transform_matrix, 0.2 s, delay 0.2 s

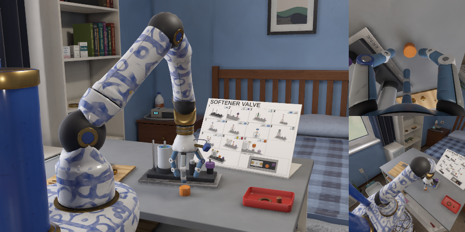R 485 -86 67, 0 0 -100, -70 71 0, 58, tips 0 -37 147, 32 18 146, -32 19 147. Base. Camera -644 -573 510, 89 42 -19, 42 -91 -2
matrix: -0.713 -0.701 0.003 0.485 -0.701 0.713 0.002 -0.086 -0.004 -0.001 -1.000 0.067; gripper: 0.058; thumb: 0.000 -0.037 0.147; index: 0.032 0.018 0.146; middle: -0.032 0.019 0.147
base: 0.000 0.000 0.000

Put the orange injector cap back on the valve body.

matrix: -0.633 -0.774 0.002 0.478 -0.774 0.633 0.002 -0.087 -0.003 0.000 -1.000 0.051; gripper: 0.059; index: 0.033 0.019 0.146
